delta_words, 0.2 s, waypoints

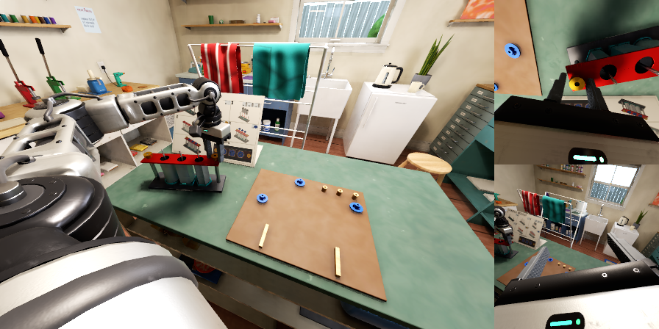R 354 3 74, -1 7 100, 91 -40 4, 110. L -109 324 468, 0 100 0, -87 0 50, 38. Base. Head 41 38. Camera 461, 0 61 79, 100 0 0

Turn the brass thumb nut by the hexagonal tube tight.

R right 0 L away 1 ccw 26 B500500500 E495500
